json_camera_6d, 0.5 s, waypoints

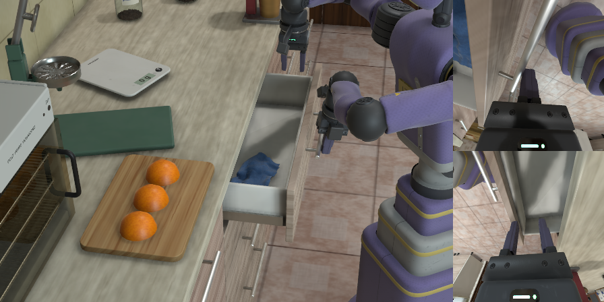R 167 -213 1888, 3 82 58, -98 -9 19, 34. L 236 -7 1791, -14 79 60, 99 8 13, 0. Camera 1114, -3 -82 -57
{"right": {"position": [0.167, -0.213, 1.888], "rotation": [-0.209, 0.569, -0.795, -0.977, -0.093, 0.190], "gripper": 0.034}, "left": {"position": [0.236, -0.007, 1.791], "rotation": [-0.059, -0.610, 0.790, 0.988, 0.078, 0.134], "gripper": 0.000}}

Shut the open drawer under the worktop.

{"right": {"position": [0.168, -0.213, 1.888], "rotation": [-0.208, 0.569, -0.795, -0.978, -0.093, 0.190], "gripper": 0.034}, "left": {"position": [0.152, -0.018, 1.804], "rotation": [-0.036, -0.668, 0.743, 0.912, 0.282, 0.298], "gripper": 0.000}}
